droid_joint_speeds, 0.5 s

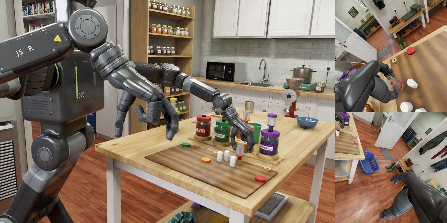R joints 71 81 -48 115 86 -77 18, 416 -364 315, 0 0 -100, 97 26 0, 91, tips 15 -6 124, 24 100 125, 6 100 125, -10 41 66, -21 39 60. L joints 83 43 -103 65 86 -35 10, 631 299 76, 0 -1 -100, -96 27 0, 35, tips 16 -21 124, 23 -71 125, 6 -71 125, -10 -40 66, -22 -39 59. Torso joints 382. Base. Camera 596 -880 480, -24 95 -21, 97 25 3

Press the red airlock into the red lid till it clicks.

[0.00, 0.00, 0.00, 0.00, 0.00, 0.00, 0.00, 0.05, 0.000, 0.000, 0.000, 0.000, 0.000, 0.000, 0.000, 0.000, 0.000, 0.000, 0.000, 0.000, 0.000, 0.000, 0.000, 0.00, 0.00, 0.00, 0.00, 0.00, 0.00, 0.00, 0.70, -0.001, 0.001, 0.000, 0.000, 0.013, 0.000, 0.000, 0.003, 0.000, 0.000, 0.000, 0.000, 0.000, 0.000, 0.000, 0.000, 0.000, 0.000, 0.000]
